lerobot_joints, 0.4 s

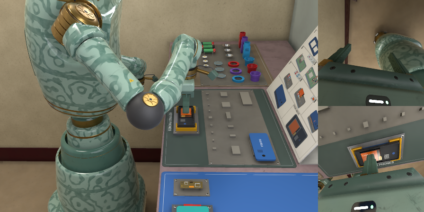R joints 61 43 -65 126 111 -130 -59, 387 -171 838, -1 -1 -100, -1 -100 1, 0. L joints -31 12 4 113 37 -85 26, 169 309 570, -1 -1 -100, 1 -100 1, 110. Torso joints 266. Base. Camera 366 -1147 1433, -6 86 -51, 100 5 -4
{"right_j1.pos": 60.6, "right_j2.pos": 42.9, "right_j3.pos": -64.6, "right_j4.pos": 125.9, "right_j5.pos": 111.4, "right_j6.pos": -129.7, "right_j7.pos": -58.9, "right_grip.pos": 0, "left_j1.pos": -30.8, "left_j2.pos": 12.0, "left_j3.pos": 4.0, "left_j4.pos": 112.7, "left_j5.pos": 37.5, "left_j6.pos": -85.4, "left_j7.pos": 26.4, "left_grip.pos": 100, "t1.pos": 265.8, "forward.pos": 0.0, "left.pos": 0.0, "turn_left.pos": 0.0}

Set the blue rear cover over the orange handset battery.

{"right_j1.pos": 66.2, "right_j2.pos": 45.2, "right_j3.pos": -64.8, "right_j4.pos": 123.7, "right_j5.pos": 116.2, "right_j6.pos": -128.7, "right_j7.pos": -50.9, "right_grip.pos": 36, "left_j1.pos": -30.8, "left_j2.pos": 12.0, "left_j3.pos": 4.0, "left_j4.pos": 112.7, "left_j5.pos": 37.4, "left_j6.pos": -85.5, "left_j7.pos": 26.5, "left_grip.pos": 100, "t1.pos": 265.9, "forward.pos": 0.0, "left.pos": 0.0, "turn_left.pos": 0.0}
